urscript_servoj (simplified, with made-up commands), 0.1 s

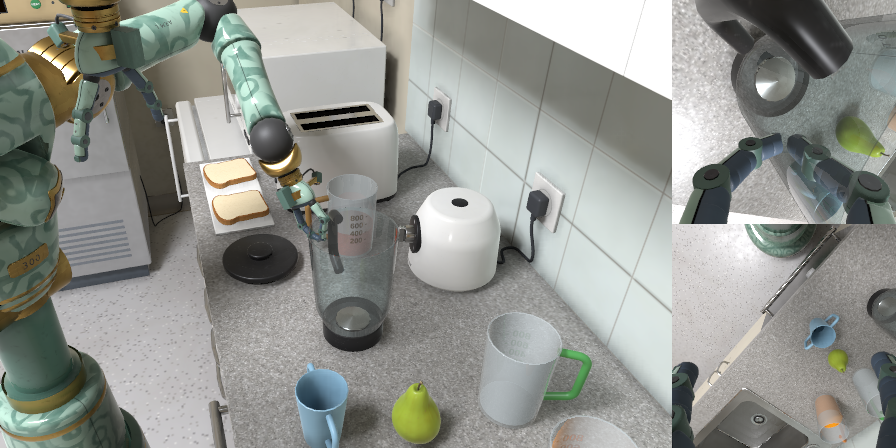R joints 133 19 -93 94 130 -98 -13, 304 7 479, 0 0 -100, 0 100 0, 83, tips 0 -50 96, 0 49 97. L joints -20 101 -12 124 -130 34 54, 334 323 167, 50 -5 -86, 86 -8 50, 0, tips 0 6 95, 0 -4 96. Torso joints 571. Camera 722 -347 720, -39 73 -56, 88 47 0
right: servoj([2.3136, 0.3303, -1.6218, 1.6396, 2.2711, -1.7051, -0.2310])
right: rq_move(0)
right: set_thumb([0.000, -0.050, 0.096])
right: set_index([0.000, 0.049, 0.097])
left: servoj([-0.3510, 1.7560, -0.2102, 2.1609, -2.2717, 0.5947, 0.9346])
left: rq_move(255)
left: set_thumb([0.000, 0.006, 0.095])
left: set_index([0.000, -0.004, 0.096])
set_torso([0.571])

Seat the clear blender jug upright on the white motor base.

right: servoj([2.3135, 0.3313, -1.6219, 1.6413, 2.2710, -1.7044, -0.2304])
left: servoj([-0.2952, 1.7825, -0.2591, 2.1759, -2.2749, 0.5838, 0.9713])
left: set_thumb([0.000, -0.022, 0.070])
left: set_index([0.000, 0.031, 0.052])
